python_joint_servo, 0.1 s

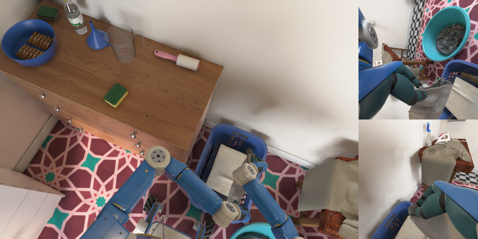R joints 48 51 -51 108 27 -96 152, 637 -214 652, 58 26 -77, 16 -96 -21, 0, tips 15 37 126, 17 50 125, 6 45 63. L joints 76 10 -76 106 43 -71 1, 401 -217 650, 55 10 -83, 15 97 21, 0, tips 15 -31 124, 18 -46 124, 7 -45 66. Torso joints 329. Base. Camera 244 28 1791, 34 13 -93, 41 -91 2
right.servo_j([0.842, 0.886, -0.892, 1.890, 0.467, -1.678, 2.659])
right.gripper.move(0.000)
right.move_thumb(0.015, 0.037, 0.126)
right.move_index(0.017, 0.050, 0.125)
right.move_middle(0.006, 0.045, 0.063)
left.servo_j([1.320, 0.171, -1.321, 1.852, 0.745, -1.242, 0.015])
left.gripper.move(0.000)
left.move_thumb(0.015, -0.031, 0.124)
left.move_index(0.018, -0.046, 0.124)
left.move_middle(0.007, -0.045, 0.066)
torso.move(0.329)
base.move(0.000, 0.000, 0.000)

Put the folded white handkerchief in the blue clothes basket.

right.servo_j([0.845, 0.889, -0.886, 1.895, 0.473, -1.685, 2.655])
right.move_thumb(0.017, 0.055, 0.120)
right.move_index(0.020, 0.035, 0.119)
left.servo_j([1.323, 0.173, -1.312, 1.855, 0.752, -1.248, 0.010])
left.move_thumb(0.015, -0.035, 0.123)
left.move_index(0.018, -0.041, 0.122)
torso.move(0.303)
